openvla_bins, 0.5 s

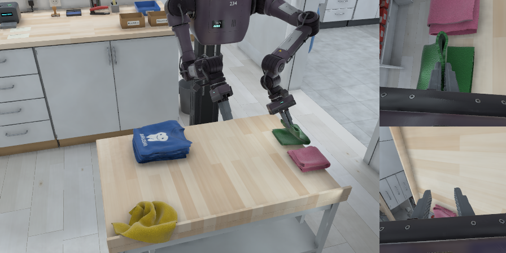R 146 -36 1362, 28 96 2, -23 5 97, 40. L 432 -7 1514, 42 90 8, -91 42 -2, 5. Base. Camera 1713, 2 -82 -56

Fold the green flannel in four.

128 128 128 128 128 128 94 108 147 135 135 140 110 1 128 128 128
